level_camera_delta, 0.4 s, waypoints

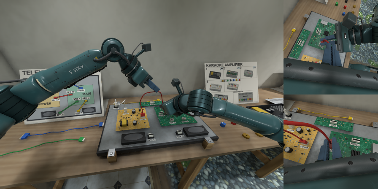R 106 291 385, -32 61 72, 85 -15 51, 9. L 57 176 347, 69 70 18, 26 0 -97, 1. Base. Camera 410, 0 51 86, 100 0 0

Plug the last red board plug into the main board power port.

R503505496495468501491 L503526488500500500499 B500500500
